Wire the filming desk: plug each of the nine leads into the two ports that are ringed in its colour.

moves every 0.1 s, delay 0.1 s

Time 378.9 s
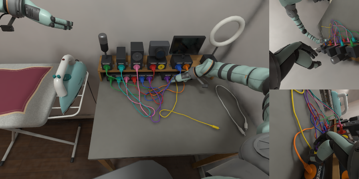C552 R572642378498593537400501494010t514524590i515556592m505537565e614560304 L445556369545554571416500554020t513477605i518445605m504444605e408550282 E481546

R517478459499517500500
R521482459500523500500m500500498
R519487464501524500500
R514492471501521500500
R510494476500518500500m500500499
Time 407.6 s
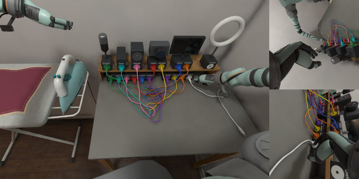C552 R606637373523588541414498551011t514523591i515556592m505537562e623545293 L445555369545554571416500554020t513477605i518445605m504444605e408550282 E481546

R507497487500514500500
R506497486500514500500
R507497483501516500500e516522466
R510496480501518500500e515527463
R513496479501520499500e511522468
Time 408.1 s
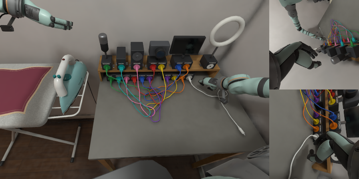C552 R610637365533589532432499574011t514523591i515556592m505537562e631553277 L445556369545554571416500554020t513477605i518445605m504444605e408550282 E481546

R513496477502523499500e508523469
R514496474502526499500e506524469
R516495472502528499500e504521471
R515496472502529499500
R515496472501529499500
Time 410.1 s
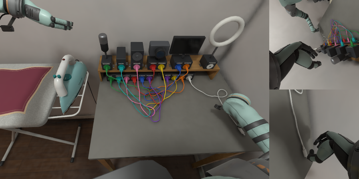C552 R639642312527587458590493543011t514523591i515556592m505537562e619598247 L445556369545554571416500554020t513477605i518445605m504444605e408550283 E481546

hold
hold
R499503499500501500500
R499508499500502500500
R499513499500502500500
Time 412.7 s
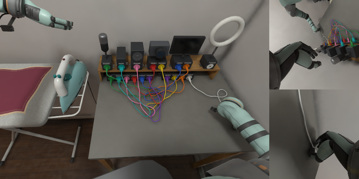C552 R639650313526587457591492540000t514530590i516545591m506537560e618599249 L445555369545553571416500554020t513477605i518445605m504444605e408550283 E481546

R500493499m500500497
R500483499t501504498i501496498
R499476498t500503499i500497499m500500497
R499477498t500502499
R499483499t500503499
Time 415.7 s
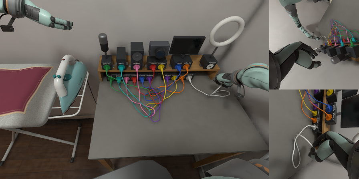C552 R620623361544587522432516571000t515530590i516544592m506538553e633552270 L445556369545554571416500554020t513477605i518445605m504444605e408550283 E481546

R493495519497472499500
R493496518497474499500
R494498517498476500500
R497499516498479499500
R499499516499482498500
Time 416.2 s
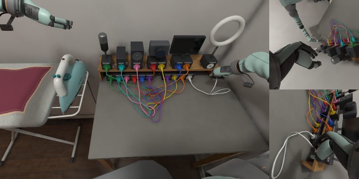C552 R617622373531588536406521529000t515530590i516544592m506538553e628563280 L445555369545554571416500554020t513477605i518445605m504444605e408550282 E481546

R500499515500484498500
R501500513500486498500
R501500509499489499500
R500498506499493499500t501505498i501495497m500500499
R500498502t500504499i500497498m499500500
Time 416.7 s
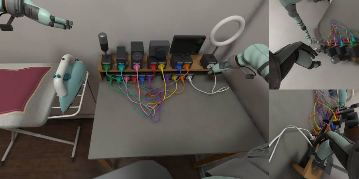C552 R617623379524588541403522509000t515530590i516544592m506538553e622569290 L445555368545554571416500554020t513477605i518445605m504444605e408550282 E481546

Rt500503499m500500502
hold
Rm500499503
R500498499500499500500
R499497500498496500500
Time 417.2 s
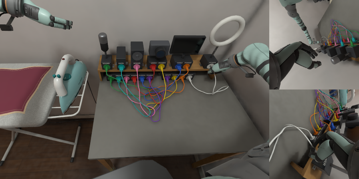C552 R618623380524588541403523507000t514530591i516545592m505537556e622569291 L445555369545554571416500554020t513477605i518445605m504444605e408550282 E481546

R499496501495493500500
R500497502494492499500
R499496502495492499500
R499496501497495499500
hold
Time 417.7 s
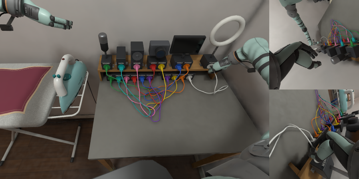C552 R617622381520591536403524494000t514530591i516545592m505537556e616569299 L445555368545554571416500554020t513477605i518445605m504444605e408550282 E481546

hold
R500498498500500500500
hold
R499498498
hold
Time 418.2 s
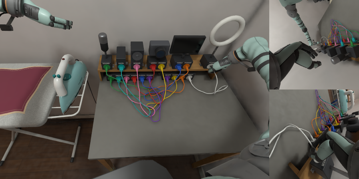C552 R617622381520591536403523493000t514530591i516545592m505537556e616569299 L445555368545554571416500554020t513477605i518445605m504444605e408550282 E481546

hold
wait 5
R499498500
R498498502
R498498503
R499499503
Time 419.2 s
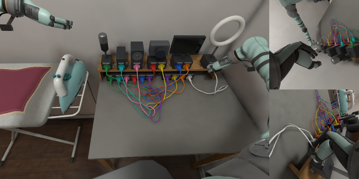C552 R617622382520591536403523493000t514530591i516545592m505537556e615569301 L445555368545554571416500554020t513477605i518445605m504444605e408550282 E481546

R500499503
R499499502
hold
Rt500504498i501496498
Rt500505498i501495498m500501499
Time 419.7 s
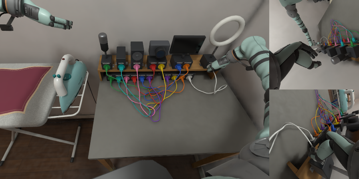C552 R617622384520591536403523493000t515530591i516545592m505537556e613569303 L445555369545553571416500554020t513477605i518445605m504444605e408550283 E481546

Ri501495497m500501498
R499498500t500506497i501494496
R499498501m500500498
R499498502i501494497
R499498505
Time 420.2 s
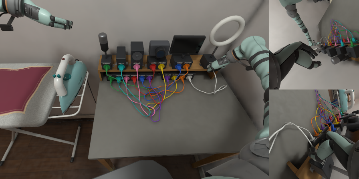C552 R617622384520591536403524493000t515530590i516544592m505537554e612569303 L445555369545553571416500554020t513477605i518445605m504444605e408550283 E481546

R499498507
R499498507
R498498506
R498498505
hold
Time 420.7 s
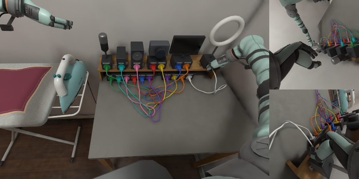C552 R618622387520591536403524493000t516530590i516544591m505537553e609569308 L445555369545553571416500554020t513477605i518445605m504444605e408550284 E481546

hold
R499498502
R499498499
R500499497
R499499495
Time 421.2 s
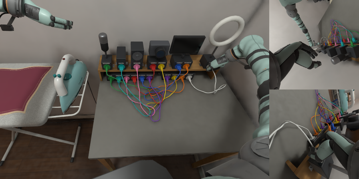C552 R617622386520591536403524493000t515530590i516544591m505537553e611569305 L445555369545554571416500554020t513477605i518445605m504444605e408550283 E481546

R499498495
hold
Rt501505499i501496498
Rt501503499i501497498m500500501
hold
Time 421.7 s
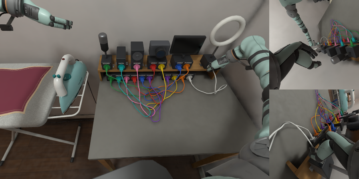C552 R617622384520591536403523494000t514530591i516545592m505537554e612569303 L445555368545554571416500554020t513477605i518445605m504444605e408550282 E481546

Rt501501499i500500499m500500503
Rt500496500i499506500m500500505
Rt500493501i499510500m500500505
Rt500493501i499510499m500500505
Rt500496500i499506500m500500504
hold
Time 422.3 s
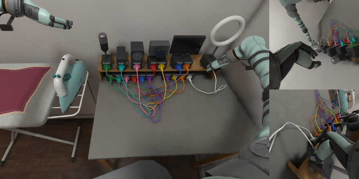C552 R617622384520591536403523493010t514524591i515555591m505537560e612569303 L445555368545554571416500554020t513477605i518445605m504444605e408550282 E481546

hold
R499497498
R498493497
R497489495
R491483492501500502500
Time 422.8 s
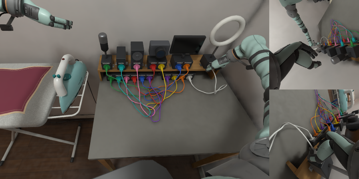C552 R617620384520591536403524494011t514523591i515556592m505537562e614568302 L445555368545554571416500554020t513477605i518445605m504444605e408550282 E481546

R483478488501500503500
R471478486501500505500
R461482487502500507500
R453490492503500508500e506501490
R449497497504500509500
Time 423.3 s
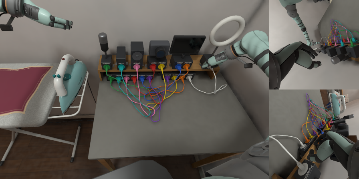C552 R597612379510591540401513495011t514523591i515556592m505537562e621566293 L445555369545553571416500554020t513477605i518445605m504444605e408550283 E481546

R448500500504500510500
R449502501503500510500
R454504503502500508500
R462505505502500505500
R473504505
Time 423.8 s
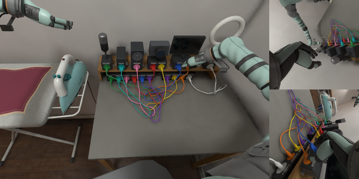C552 R574615381499590544400501495011t514523591i515556592m505537562e617574295 L445555369545554571416500554020t513477605i518445605m504444605e408550282 E481546

R484503504
R493501501
hold
hold
hold
hold
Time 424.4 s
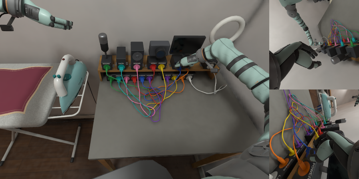C552 R570616382498590544400500495011t514523591i515556592m505537562e615575297 L445555369545554571416500554020t513477605i518445605m504444605e408550282 E481546

R500499499
hold
R500498499
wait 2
R499501499
R498506499
R498510498
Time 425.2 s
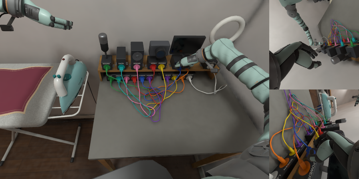C552 R570618383498590544400501495011t514523591i515556592m505537562e614576297 L445555369545554571416500554020t513477605i518445605m504444605e408550282 E481546

R498512498
R499509499
R500505499
R499502498
hold
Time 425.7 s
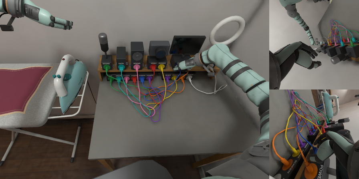C552 R570623382498590544400500495011t514523591i515556592m505537562e613579297 L445555369545554571416500554020t513477605i518445605m504444605e408550282 E481546

hold
hold
R500497499t500505500i500495500
R501496499
R500496499i501494500
R500496499i501494500
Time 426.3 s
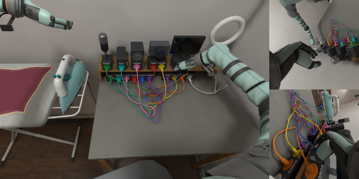C552 R570622382498590544400500495004t514527591i515550592m505537562e613579297 L445555369545554571416500554020t513477605i518445605m504444605e408550282 E481546

Rt500501500i501494500
Rt500501500i500494500
Rt500503500i500495499
Rt500504500i500499499
Rt500501499i500498499
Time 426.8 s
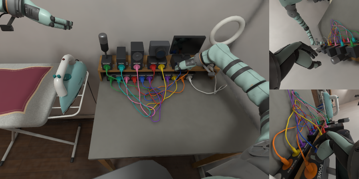C552 R570622383498590544400500495000t514529591i516545592m505537562e613579297 L445555369545554571416500554020t513477605i518445605m504444605e408550282 E481546

Rt501503498i501495498m500500499
R499499500t501505497i502492496m500500497
R499500501t501506497
R499500502i501493496m500500497
R499499504t500506497m500500497
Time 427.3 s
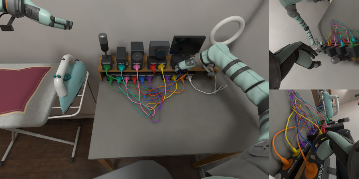C552 R570622383498590544400500495000t516530590i519543592m505537559e613579298 L445555369545553571416500554020t513477605i518445605m504444605e408550283 E481546

R499498506
R499498506m500500497
hold
hold
R500499501m500500498
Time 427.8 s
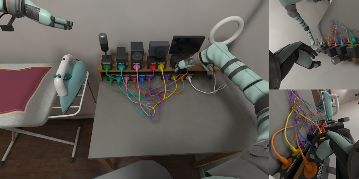C552 R570622385498590544400500495000t518530590i520543592m505537555e611579300 L445555369545553571416500554020t513477605i518445605m504444605e408550284 E481546

R500499498
R500500496
R499499494
R499498494
hold
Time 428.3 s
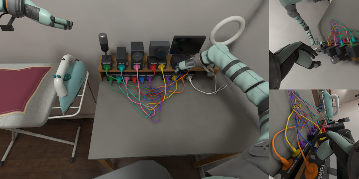C552 R570623382498590544400500495000t515530590i520543592m505537554e613579296 L445555369545554571416500554020t513477605i518445605m504444605e408550282 E481546

hold
Rm500501499
Rt500500501i497500498m500500501
Rt498489503i496512501m500500505
Rt498481501i495524500m500498507
R500498498t498483501i496524500m500499507
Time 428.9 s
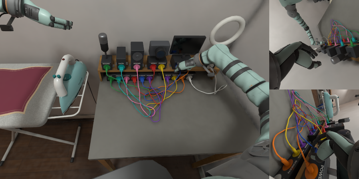C552 R570622382498590544400500495013t513520592i516554593m505537558e613579297 L445555368545553571416500554020t513477605i518445605m504444605e408550282 E481546

Rt500488500m500500505
Rt499494499
Rt499496498i499502499
R500497499
R500493498t501500499
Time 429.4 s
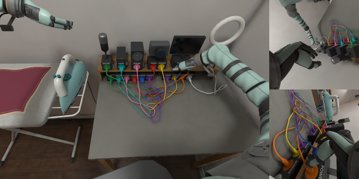C552 R570623382498590544400500495032t512508591i513570592m505537562e613579297 L445555369545554571416500554020t513477605i518445605m504444605e408550282 E481546

R499489496t501501500
R500483491
R500477485
R500474476
R501473467
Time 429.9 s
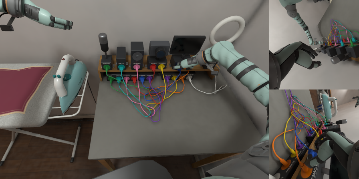C552 R570613376499590544400501495032t513509591i513570591m505537563e620573292 L445555369545554571416500554020t513477605i518445605m504444605e408550282 E481546

R501474459500500501500
R501475454
R501476451
R501477450
R500477450
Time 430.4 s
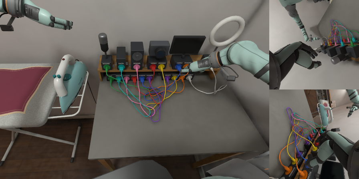C552 R571600352498589545400500496032t513509591i513570591m505537563e632559273 L445555369545554571416500554020t513477605i518445605m504444605e408550283 E481546

R501477450
R501478452
R501480457
R501485468
R501490479
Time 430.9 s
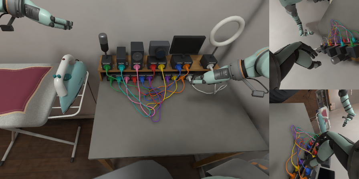C552 R571590329498589545400500496032t513509591i513570591m505537563e636559254 L445555369545553571416500554020t513477605i518445605m504444605e408550283 E481546

R501494489
hold
hold
hold
hold
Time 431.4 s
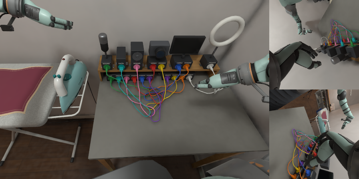C552 R572589327498590544400500495032t513509591i513570591m505537563e636559251 L445555369545554571416500554020t513477605i518445605m504444605e408550283 E481546

hold
hold
hold
hold
hold
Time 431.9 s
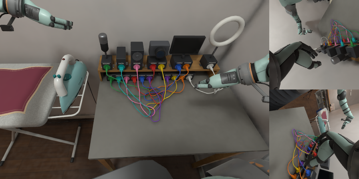C552 R572589327498590544400500495032t513509591i513570591m505537563e636559251 L445555369545554571416500554020t513477605i518445605m504444605e408550283 E481546

hold
hold
hold
hold
hold
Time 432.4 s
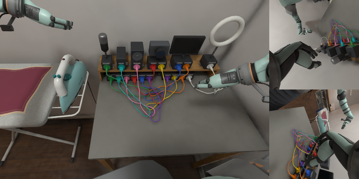C552 R572589327498590544400500495032t513509591i513570591m505537563e636559251 L445555369545554571416500554020t513477605i518445605m504444605e408550283 E481546

done
